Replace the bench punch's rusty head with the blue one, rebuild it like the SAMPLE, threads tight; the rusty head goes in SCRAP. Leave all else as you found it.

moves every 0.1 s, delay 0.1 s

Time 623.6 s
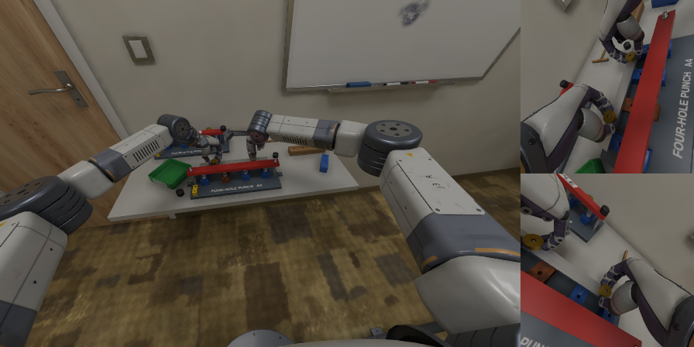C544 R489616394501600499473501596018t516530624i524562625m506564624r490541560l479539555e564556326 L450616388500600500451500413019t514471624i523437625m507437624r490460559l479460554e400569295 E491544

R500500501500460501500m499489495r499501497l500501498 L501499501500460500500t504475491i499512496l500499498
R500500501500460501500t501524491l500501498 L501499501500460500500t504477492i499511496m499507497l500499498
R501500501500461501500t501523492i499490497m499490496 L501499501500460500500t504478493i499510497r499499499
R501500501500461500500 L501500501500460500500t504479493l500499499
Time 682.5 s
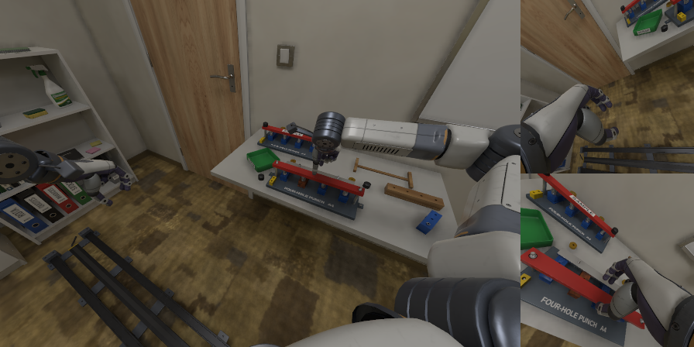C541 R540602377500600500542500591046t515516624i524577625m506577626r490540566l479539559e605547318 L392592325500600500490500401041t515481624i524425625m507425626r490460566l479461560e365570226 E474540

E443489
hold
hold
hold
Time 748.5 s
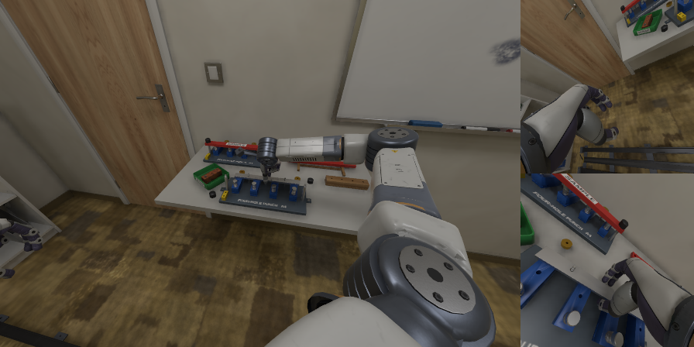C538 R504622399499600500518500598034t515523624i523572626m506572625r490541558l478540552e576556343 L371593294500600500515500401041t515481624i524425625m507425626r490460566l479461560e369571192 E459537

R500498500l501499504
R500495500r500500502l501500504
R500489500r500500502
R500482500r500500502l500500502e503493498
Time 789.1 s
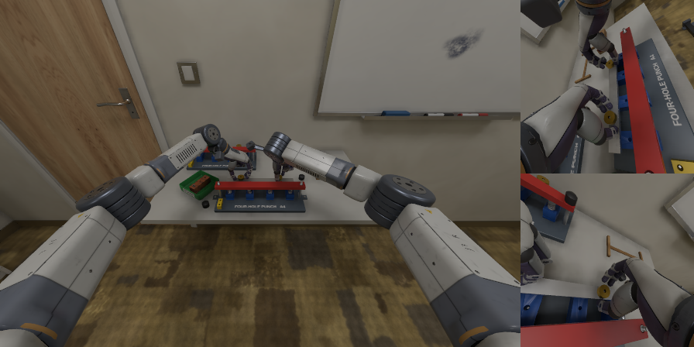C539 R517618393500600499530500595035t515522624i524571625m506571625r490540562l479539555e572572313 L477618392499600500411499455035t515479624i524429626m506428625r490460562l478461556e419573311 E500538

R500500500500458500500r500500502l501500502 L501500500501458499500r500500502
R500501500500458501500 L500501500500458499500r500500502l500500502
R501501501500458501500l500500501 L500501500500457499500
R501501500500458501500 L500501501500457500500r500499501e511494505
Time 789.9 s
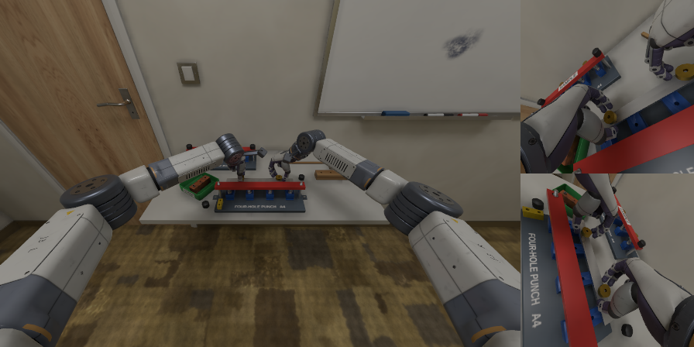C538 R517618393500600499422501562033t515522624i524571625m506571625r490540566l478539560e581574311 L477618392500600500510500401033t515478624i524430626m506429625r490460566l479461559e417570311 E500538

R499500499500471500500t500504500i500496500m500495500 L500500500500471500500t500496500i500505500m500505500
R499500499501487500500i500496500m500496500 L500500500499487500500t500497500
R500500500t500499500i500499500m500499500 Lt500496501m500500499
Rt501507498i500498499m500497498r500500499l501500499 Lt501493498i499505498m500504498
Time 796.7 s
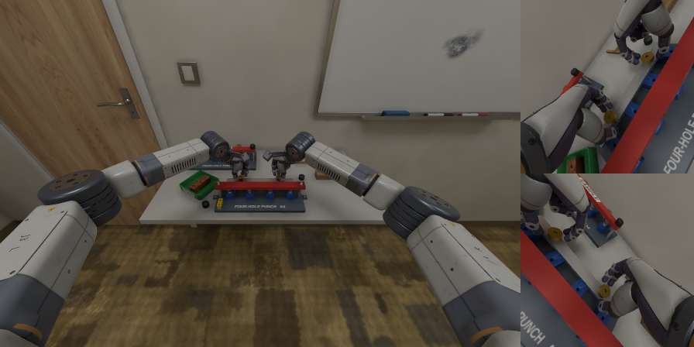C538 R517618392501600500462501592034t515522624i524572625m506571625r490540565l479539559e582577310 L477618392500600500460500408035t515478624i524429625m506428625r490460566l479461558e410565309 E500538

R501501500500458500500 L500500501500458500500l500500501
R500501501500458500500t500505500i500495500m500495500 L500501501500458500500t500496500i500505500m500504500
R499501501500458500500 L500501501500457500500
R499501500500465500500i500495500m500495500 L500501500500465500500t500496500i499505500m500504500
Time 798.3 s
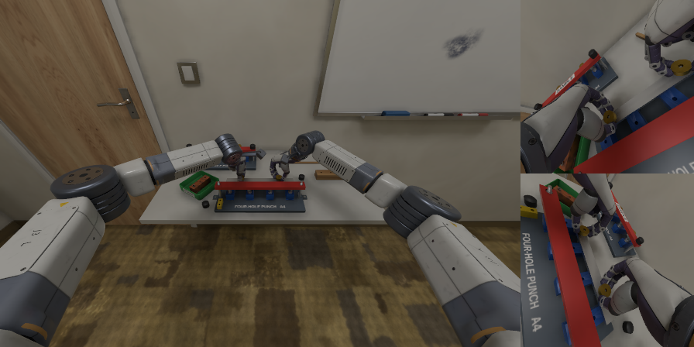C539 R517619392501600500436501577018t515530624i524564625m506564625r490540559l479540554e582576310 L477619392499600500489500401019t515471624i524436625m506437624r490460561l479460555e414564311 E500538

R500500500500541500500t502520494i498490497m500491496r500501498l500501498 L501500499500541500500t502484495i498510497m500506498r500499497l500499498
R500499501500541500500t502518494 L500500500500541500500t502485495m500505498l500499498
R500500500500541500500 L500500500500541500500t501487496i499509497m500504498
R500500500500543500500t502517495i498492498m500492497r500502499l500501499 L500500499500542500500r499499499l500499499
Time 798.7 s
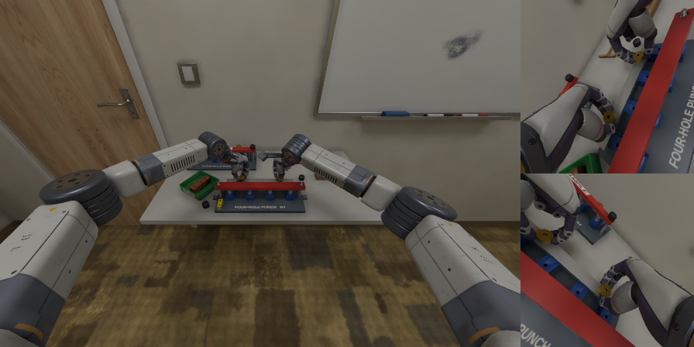C539 R517619392500600500489500599018t515530624i524564625m506563625r490541557l478541552e580577310 L477619392500600500437499423020t515471624i523436626m506437624r490459557l479459552e411567310 E500538

R500500501500543500500t502516495m500493497r500501500 L500500499500544500500t501485496
R500499500500534500500t501508498i499496499m500497499 L501500499500535500500t501493498i499504499m500502499
R500499500500518500500t500501500i501500500m500501500r500499500l500499501 L501500499501518500500t500501500i499500500m500501500r501501500l500501500
R501499500500506500500t500498500i500502500m500502500r500499500 L501499499501506500500t500502500i500498500m500498500
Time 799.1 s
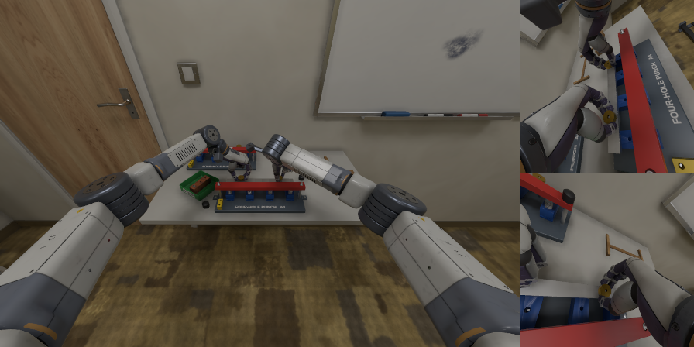C539 R517619392500600500544500590019t514529624i524564625m506564625r490542556l478542551e568577313 L477619392500600500405500468020t515471624i523436625m506437624r490458557l478458551e423570313 E500538

Rt501496500i500504500m500504500 L500498499500502500500t500504500i500495500m500495500
R500498500t501494500i499507500m500506500r500499502l500500501 Lt501505500i500493500m500493500r500501502l501501502
Rr500499504l500500502 L500498501t500505500m500494501r499499505l501501505
R499499500499489500500r500500507l501499505 L499499501500488501500t500502500i501497500r499500505
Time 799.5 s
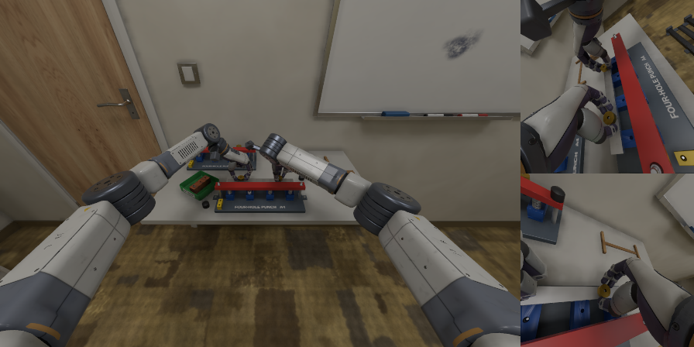C538 R517619393500600500549500587028t515525624i524568625m506568625r490541557l478541552e566577313 L477619392500600500403500474030t515476624i523431625m506432624r491460557l478460552e425570313 E500538

R499500500499472500500t500499500r500500506l501499503e526499496 L499499500500471501500r500501504e466497492
R501500499500461500500m501501500 L499500499500461500500r500501503l500500502
R501499499500459500500r500500502l500500502 L501499499501459499500
R501500500500459500500r500500502 L501500500501459500500r500500502l500500502
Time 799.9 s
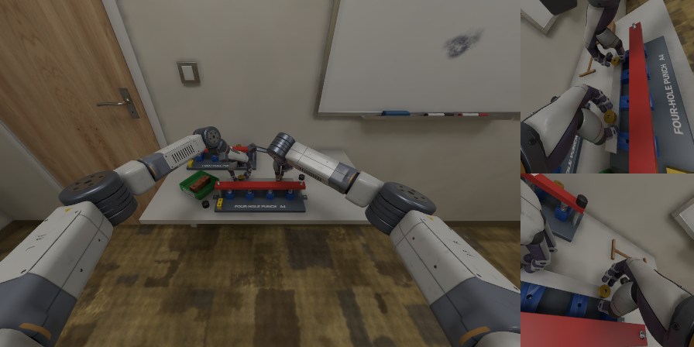C539 R517618393501600500519500598034t515522624i524572625m506571625r490540564l478540556e574576312 L477618392499600500417499444035t515478624i524428625m506428625r490461563l479460556e415568311 E500538

R500500501500459501500 L500501500500459500500r500500502l500500502e493493498
R500501500500459501500l500500502 L500501500500460499500
R500501500500458501500l501499502 L501501500500458499500r500499501
R500502500500458501500 L501501501500458500500l500501501
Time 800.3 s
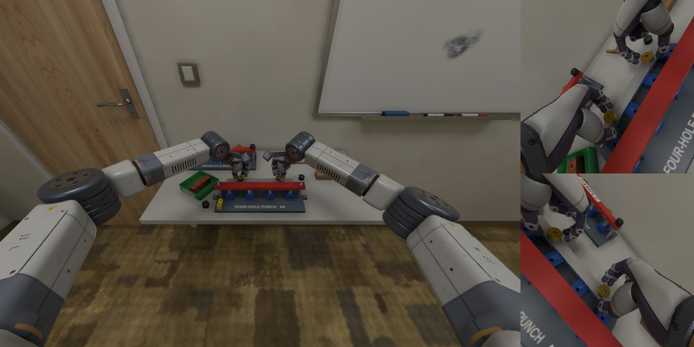C538 R517618392501600499461501592035t515522624i524572625m507572625r490540566l478540558e582577310 L477619392500600500460500408035t515478624i524428625m506428625r490461565l479460559e410565310 E500538

R501501501500458501500 L500500501500457500500
R501501500500458500500t500505500i500495500m500495500 L500500501500457500500t500496500i500505500m500505500e527496508
R500501500501458500500 L500501500500457500500
R499500500501465500500i500495500m500495500 L500500500500465500500t500496500i500506500m500505500
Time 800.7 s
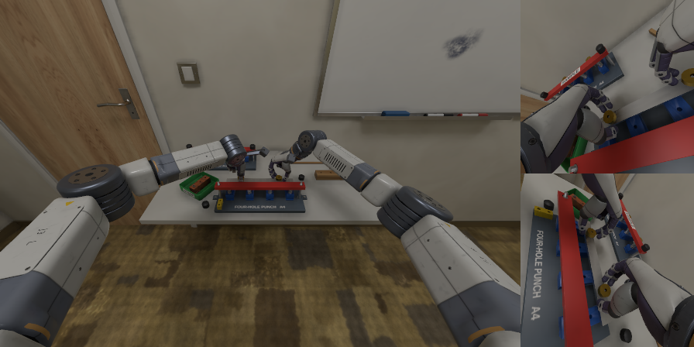C538 R517619392500600499417501555033t515523624i524571625m507570625r490540566l479539560e578577311 L477619392500600500519500402033t515477624i524429626m506429625r490460566l478461560e418564312 E500538

R499500500501480500500t500504500i500495500m500495500 L500500500500481501500t500497500i500505500m500505500
Rt500504500 L499500500500494501500t500497500
Rt501508498i499497499m499497499r500500499l500500499 Lt500497500
Rt502518494i498493497m499493496r500500497l500500498 Lt500493498i499505498m500504498r500500499l501500499
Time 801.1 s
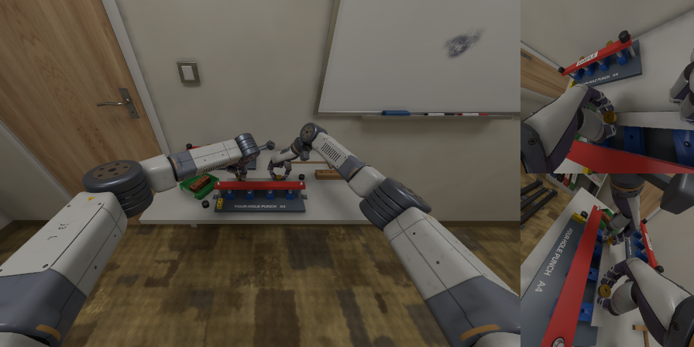C539 R517618392500600500403500526022t515527625i524564626m507565626r490540566l479539560e569574314 L477618392500600501549501413023t516473624i524435626m506435626r490460566l478461560e427563314 E500538

R500500500499508500500t502522492i498491496m499490495l500500497 L500501500499508500500t501483495i498510497m500509496r500500497l501500497
R500500500500525500500t501517495i499493498m500492497r500500497e527506492 L500501500499525500500t502473490i497514495m500513494e476498496
R500500500500540500500t501517495i499492498m500491497r500500497l501501497 L500500500500540500500r500500497l501500497
R500500500501545500500t501518495i499491498 L500500499500545500500i498514496m499513495r500500497l501499497
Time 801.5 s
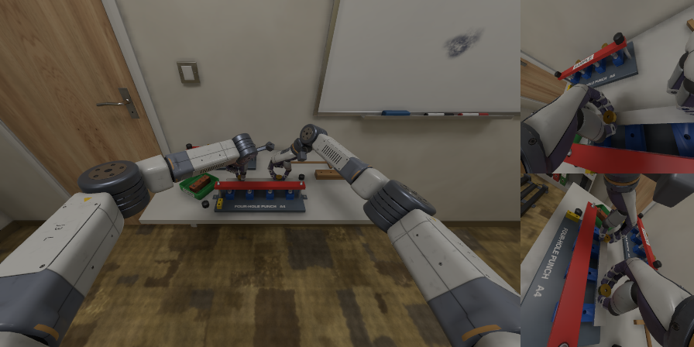C539 R517619392501600499408501540019t515530624i523564624m506564624r491540563l479539557e574576312 L477619392499600500536500407020t516471624i524437625m506437625r490460563l479461557e423563314 E500538

R500500500500544500500t501520493i499490497m500489496r500500497l501501498e518504493 L500500500500545499500
R500500500500543501500t502523492i498489497m500488495r499500497l500500498 L500500500500543499500t502476491r500500497l500500498e479500493
R500500501500542501500t502525491i498488496m499487495l500500498 L499500500500542499500t501479493i498512496m500511496l500500498
R500500501500541500500t503524491r500501498l500500498 L499500500500541500500t501483495i499510497m500509497r500499497l500500498
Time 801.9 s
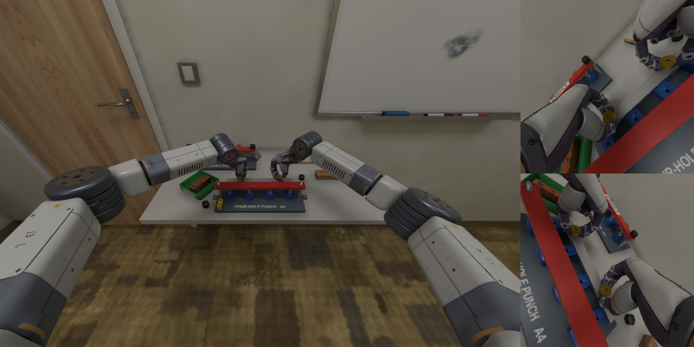C538 R517619392500600500449500586019t515530624i524563625m507565625r491540560l479540554e583577309 L477619392500600500474500403019t516471624i524437625m506437625r491460560l479460554e412564310 E500538

R500500501500541500500t502521493i499490497m499488496r500501498l500501498 L499500500500541500500t500486496i499508497m500507497l500499498
R500500500500541500500t502517495i499492498m500491497 L500501500500541500500t500489497i499507498m500506497
R501500500500542500500r500501499 L500501500499542500500t500491498i499505498m500505498r499499498l500499499
R500500500500543500500t502516495i498493498 L500500500499543500500r499499499
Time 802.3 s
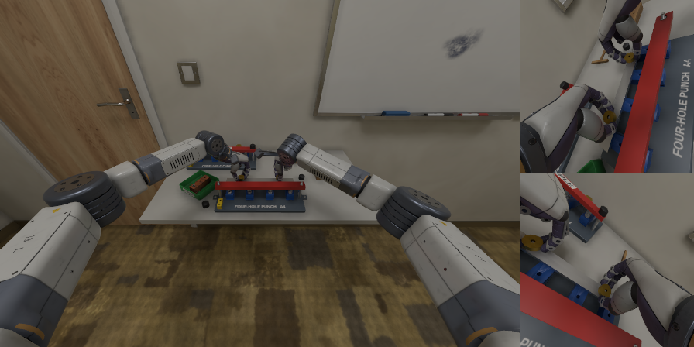C538 R517619392500600500504500600019t515530624i524563625m506564625r490541557l479541551e577578311 L477619392499600500426500433020t516471624i524437625m506437625r491459557l479460552e412568310 E500538

R500500500500534500500t500508498i499497499m500496498e471495507 L500500500500534499500t500495499i499503499m500502499
R500500500500518500500t499500500i500500499m499500500r500499500 L500500500500518499500t500500499i500501500m499500500r501501501
R500500500500506500500t500498500i500502500m500502500 L500500499500506500500t500502500i500498500m500498500
R501499500499502500500t500496500i500504500m500504500 L500499500500502501500t500504500i500496500m500496500
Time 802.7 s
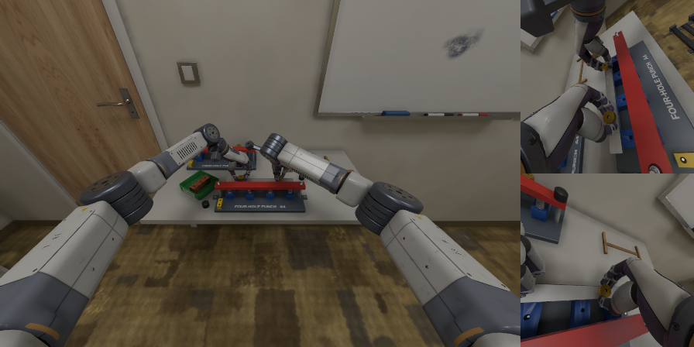C539 R517619392500600500548500588021t514529624i524564625m505565625r491541557l479541551e567576313 L477619392500600500404500472022t516473624i524436625m506436625r490459557l479459551e424570313 E500538

R500498500t501494500i500507500m501507500r500499502l500499502 L500498500t500506500i500492500m501493500r500501502l500501502
R500498500500499500500i500507500m501505500r499501505l500499503 L500498500500499500500t500504500m501494500r499501504l500501504
R499499500500488500500i500504500r500500504l500499506 L500498500500488500500i500496500l500501503
R500500500500472500500t500499500r500499503 L500499500500472500500t499500500m500499500r499499505l500501505e467497492
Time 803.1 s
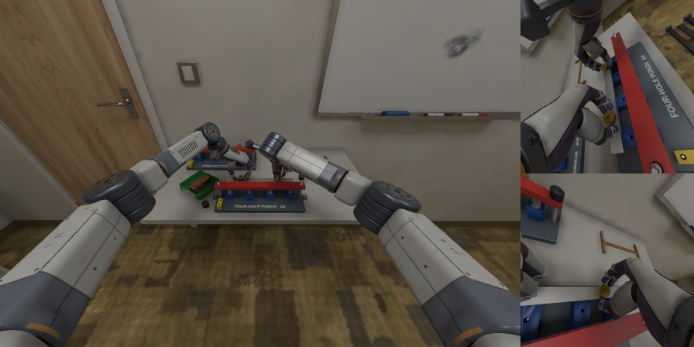C539 R517618392500600500549500587033t515523624i524571625m506571625r490540559l478540553e566576314 L477618392500600500404500474034t516478624i524429625m506429625r491460559l479460554e425569313 E500538

R501500500500461500500r500499503l500499504 L500500500501461500500
R501499499500458500500l501499502 L501500499501459500500i500501500r500499503l501500503
R500499500500459500500r500500502l501500502e526499492 L501500499500460499500r500500502l501500502
R500501500500459501500r500500502 L500501500500460499500e492492498
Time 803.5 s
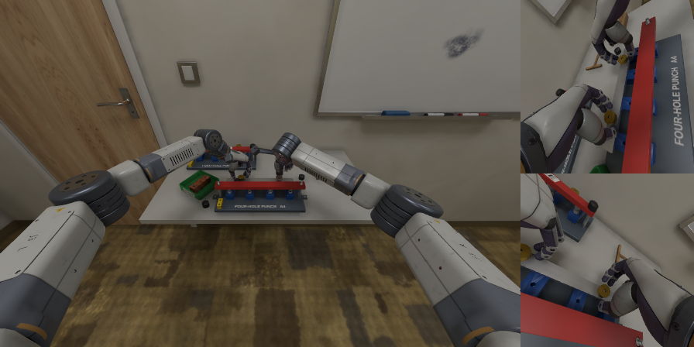C538 R517618393501600499504501600035t515522624i524572625m506572625r490539563l478539558e577577311 L477618392499600500426499433035t515478624i524428625m506428625r490459564l478461558e412567310 E500538

R500501501500459501500 L500501500500458499500
R500501500500459501500r500501501 L501500501500458500500r500500501
R500501500500458501500r500501501 L501499501500458500500
R501501500500457500500 L500501501500457500500
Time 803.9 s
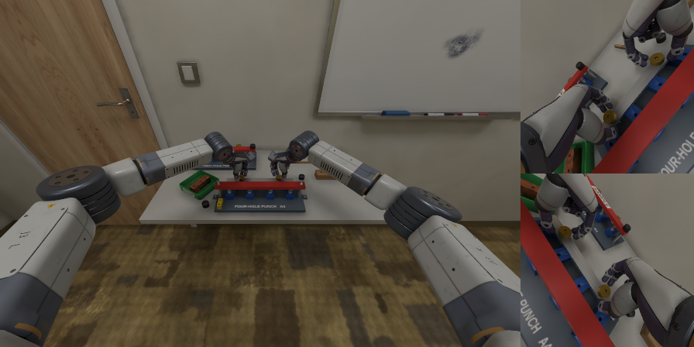C538 R517618392501600499449501586035t515522624i524572625m506572625r490539565l479539560e582577310 L477618392500600500474500403035t515478624i524429625m506428625r490460566l479461560e411563310 E500538

R500501501500458500500t500505500i500496500m500495500 L500501500500457500500t500496500i500505500m500505500
R499501501501458500500 L500501500500457500500
R499501500501465501500i500496500m500495500 L500501500500465500500i500505500m500505500
R500500499500480500500t500504500i500496500m500495500 L500501500500480501500t500497500i500504500m500505500
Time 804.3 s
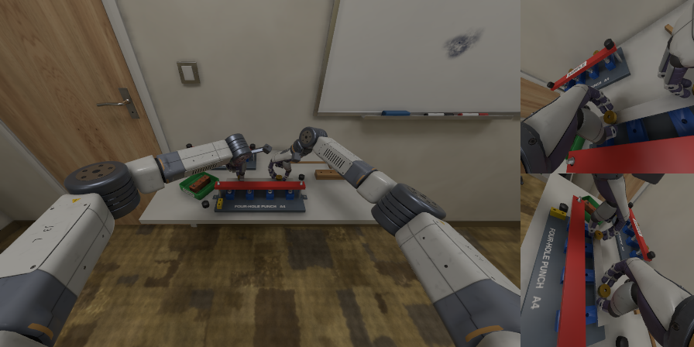C538 R517618393500600499409501542028t515525624i524569625m506568625r490540566l479539560e574576312 L477618392500600500533500406028t515475624i524433625m506432625r490460566l479461560e422563313 E500538

Rt500499500i500496500 Lt500497500
R500500500t500501500i499501500m500499500 Lt500497500m500501500
Rt501510498i499498499m500496498r500500499l500500499 Lt500501501m500501500
Rt502519495i499493498m499492496r500500497l500500497 Lt501492498i499506498m500506498r500500499l500500499
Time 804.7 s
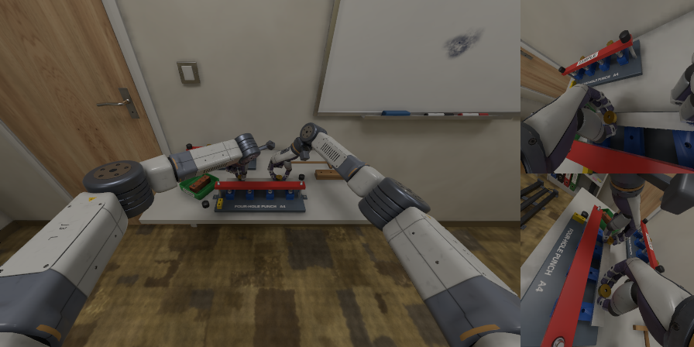C538 R517618392500600500403500526024t515526624i524565625m506565626r490540566l479539560e569574314 L477618392499600501549501413023t515473624i524436626m506435626r490460566l479461560e427564314 E500538

Rt501515496i499494499 Lt502481494i498511496m499511495r500500497l500500497
Rt500514496i499495499r500500497l501500497 Lt503474490i498514495m499514494l501500497
R499500500t500517494i499494498m500491496r500500497l501501498 Lt502475491r500500497
Rt501520493i499492498m500490496r500500497l501501498 Lt502475491i497514496m500514494r500500497l501499497
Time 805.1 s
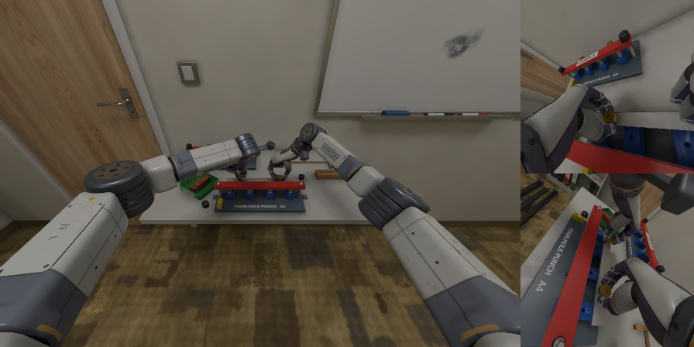C539 R517618392501600499403501526020t516529624i523564625m506564625r490540563l479539557e569574314 L477618392499600500549501413019t516471624i524437625m506436625r490460564l479461557e427564314 E500538

Rt501522492i499491497m500489495r500500497l500500498
R499499500t501525491i499490497m500488495r500500497l500500498 Lt502478492i497513496m500513495r500500497l500500498
Rl500500498 Lt501481494i499511496m499511496r500500497l500500498
R499499500501502500500r499501498l500501498 L500500499500502500500t500486496i499508497m499508497l500500498
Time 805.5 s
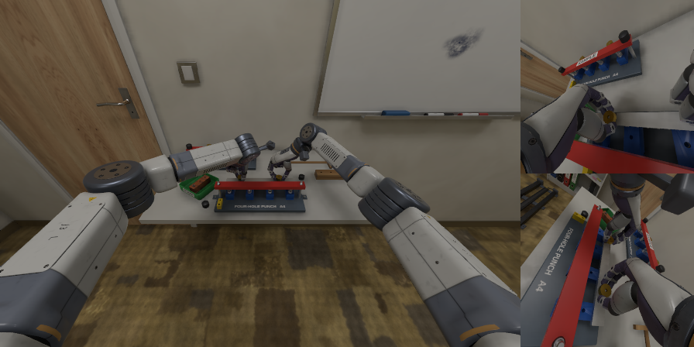C539 R517619392501600499403501526019t516529624i523563624m506564625r491540559l479540554e568574314 L477618392499600500549501413019t515471624i523438625m506436625r490460560l479460555e427564314 E500538

R499499500501516500500 L500500500499516499500t500488497i499507498r500499497l500499498
R499499500500533500500e534508490 L500500500499534499500t500490497i499506498m500507497e471498492
R499499500500543500500t501523492i498493498m499489496r500501499l500501499 L500500499500543500500m501506498l500499499
R499499500501545501500t501516495i499496499m499492497e525505491 L500500499500545500500r500499499l500499499
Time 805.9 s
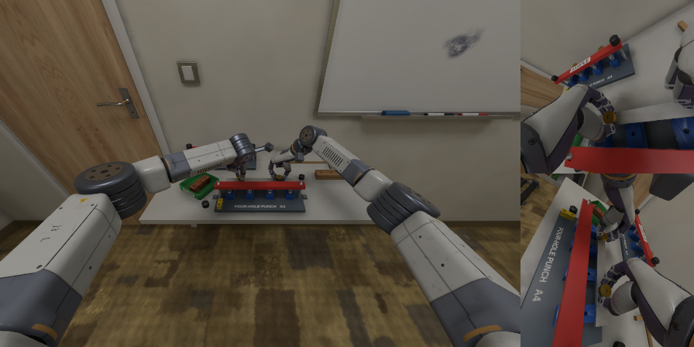C538 R517619392501600500411501547019t515529624i524563624m507564625r490541557l479541552e575576312 L477618392500600500529500404020t515471624i524438625m506437625r490459557l479460552e421564313 E500538

R500499500501544501500t502518494i499495498m499491496r500501499 L500500499500544500500t500485496i498508498m500509497
R500499500500543501500t503520493i499494498m499490496r500502499 L500500499500543499500t500482495i498510497m499511496r499498499e482499494
R500499501500542500500t503521493i499493498m499489496 L500500500500542499500t500481494i498511497l500499500
R500499501500541500500t503522492i499492497m499488495 L499500500500541499500t500483495i498510497
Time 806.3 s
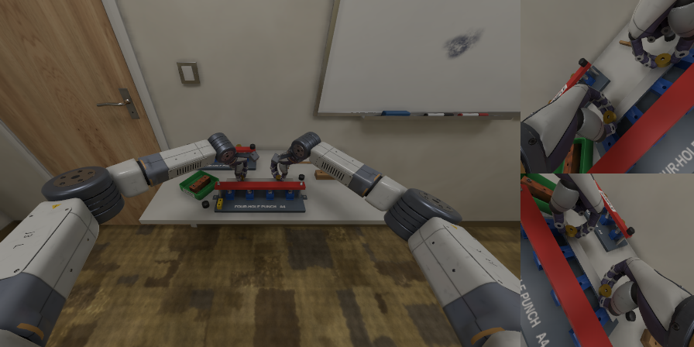C539 R517619392500600500455500589019t514530624i523563624m506564625r490542556l478542551e583578309 L477619392499600500468500405019t515471624i524437625m506436625r490458556l478459551e411564310 E500538

R500499500500541500500t503524491i499491497 L499500500500540499500t500485495i498509497m500510496
R500499500500542500500t503525491i498489497m500485495 L500500500500541500500t500487496i499508498m500508497
R500499501500543499500t502523492i498490497m500487495 L500500500500543500500t499488497i499507498
R500499500500540499500t501514496i499494498m500491497e466494508 L500500500500540500500t499491498i499505499m500505498
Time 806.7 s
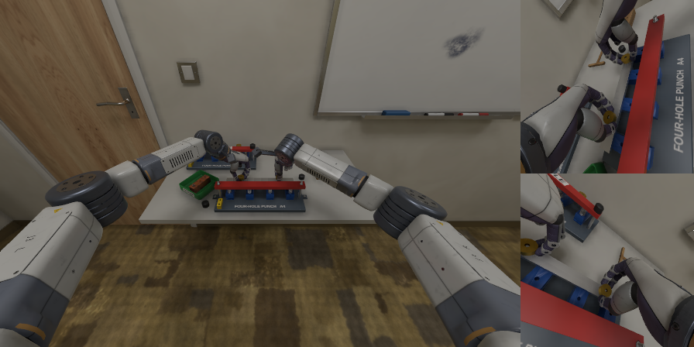C539 R517618392500600500512500599019t515530624i524563624m506564625r490543556l478542551e576578311 L477618392499600500421500438019t515471624i524438625m506437625r490457556l478458551e413568310 E500538

R500499500500525500500t500505499i500499499m499498499 L500500500500526500500t500497499i499501499m500501499
R500499500500511500500t500499500i500502500m499501500 L500500500500512500500t500501500i500499500m500499500
Rt501497499i500504500m500503499 L500499499t500503500i500496500m500496500
R500498500499501500500t501495499i500505500m500506499 Lt500505500i500493500m500494500
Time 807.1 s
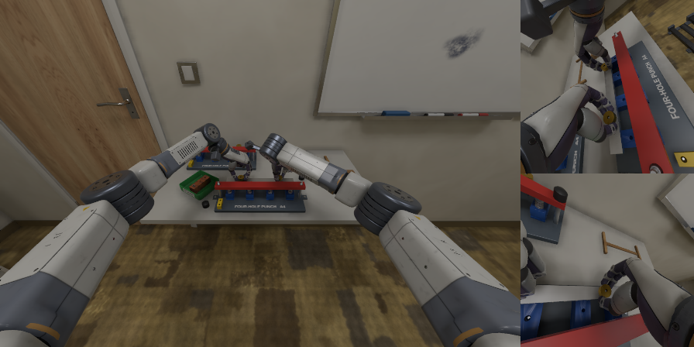C539 R516619393500600500548500588022t514528624i524564624m505565626r490543556l478542551e566577313 L477619392500600500404500473022t516473624i524437625m506436625r490457556l478458551e424569313 E500538

Rt501494500i500506501m500506500r500499502l500500503 L500498500t500506500i500492500m500493500r500500503l500500503
R500498499500495500500t500496501i500504501r500498506l500499504 L500498501500495500500t500503500i500495500r500501504l501502505
R500500499500480500500m501501501r500499504l501498506 L500499501500480501500m500498500r500502507l501503506
R501500500500465500500m501500500r500497504l500499503 L499500500500466501500r500501504e464494491
